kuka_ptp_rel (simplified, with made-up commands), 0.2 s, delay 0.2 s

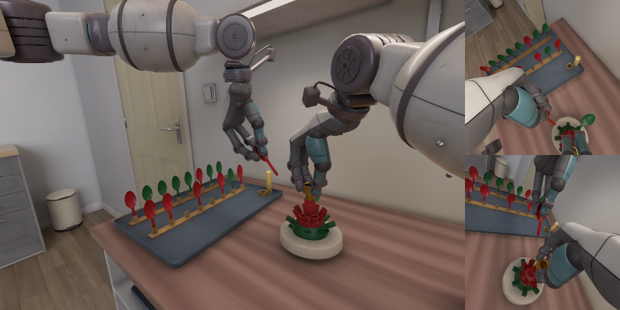R joints 94 26 -58 94 67 -74 -1, 783 52 141, 0 0 -100, 53 85 0, 17, tips 21 40 153, 34 78 154, 8 77 154. L joints 137 44 -107 98 94 -86 144, 774 178 204, 8 -51 -86, -3 -86 51, 0, tips 22 -50 153, 35 -61 154, 9 -65 154. Torso joints 414. Base. Camera 348 -147 323, 70 68 -23, 68 -73 -7

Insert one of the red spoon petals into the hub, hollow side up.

R: PTP_REL {A1 0.24, A2 -0.12, A3 -0.10, A4 -0.43, A5 0.94, A6 -0.17, A7 -1.82}
R: GRIP(1.7)
R: SET_thumb({thumb_x 0.1, thumb_y -3.2, thumb_z 1.1})
R: SET_index({index_x 0.2, index_y 1.5, index_z 1.0})
R: SET_middle({middle_x 0.3, middle_y 1.2, middle_z 0.5})
L: PTP_REL {A1 0.07, A2 0.01, A3 0.03, A4 0.01, A5 0.02, A6 -0.04, A7 0.00}
L: GRIP(0.2)
